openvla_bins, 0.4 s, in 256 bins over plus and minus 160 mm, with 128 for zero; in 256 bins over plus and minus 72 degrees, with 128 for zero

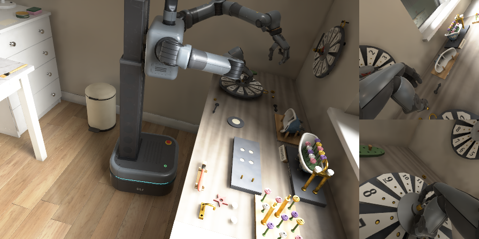R 405 -233 1616, -16 77 62, 99 14 8, 18, tips 17 22 107, 26 69 108, 6 45 63, -14 43 57. L 535 -331 1396, -14 79 60, -78 -46 43, 41, tips 17 -18 124, 26 -76 124, 6 -75 125, -13 -40 66. Base. Camera 1530, 15 -79 -60

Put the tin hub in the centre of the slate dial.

128 128 128 128 128 128 68 128 124 129 128 133 129 128 127 135 128 126 134 128 128 128 128 128 128 109 128 128 128 128 128 128 128 128 128 128 128 128 128 128 128
